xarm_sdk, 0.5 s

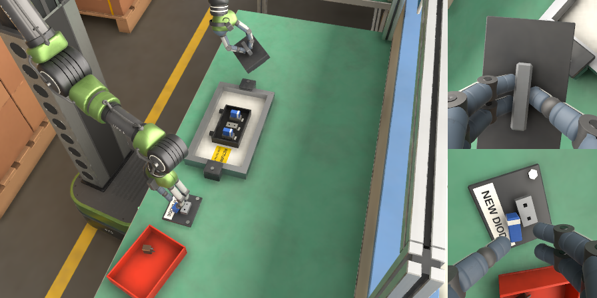R 552 -321 72, 22 -1 -98, 97 -6 22, 21, tips 0 -20 145, 12 19 147, -12 19 147. L 506 270 148, 64 8 -77, -54 -67 -52, 8, tips 0 13 145, 12 -13 146, -12 -12 146. Camera 987 -782 1114, -30 52 -80, 90 44 -5
right.set_servo_cartesian([551.6, -320.6, 71.9, 167.5, 0.0, 86.6])
right.set_gripper_position(144)
right.move_thumb(0.0, -19.8, 145.0)
right.move_index(11.5, 18.7, 146.5)
right.move_middle(-11.5, 18.6, 146.5)
left.set_servo_cartesian([506.3, 269.7, 148.3, -146.0, -22.7, -53.3])
left.set_gripper_position(55)
left.move_thumb(0.0, 12.6, 144.7)
left.move_index(11.5, -12.7, 146.0)
left.move_middle(-11.5, -12.4, 145.9)

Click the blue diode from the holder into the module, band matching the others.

right.set_servo_cartesian([551.1, -319.1, 68.4, 169.7, -0.2, 87.2])
right.set_gripper_position(145)
right.move_thumb(0.0, -19.9, 145.0)
right.move_index(11.5, 18.8, 146.5)
right.move_middle(-11.5, 18.7, 146.5)
left.set_servo_cartesian([505.8, 269.5, 148.8, -146.0, -22.7, -53.3])
left.set_gripper_position(0)
left.move_thumb(0.0, -7.5, 134.7)
left.move_index(11.5, 6.4, 136.8)
left.move_middle(-11.5, 6.4, 137.0)
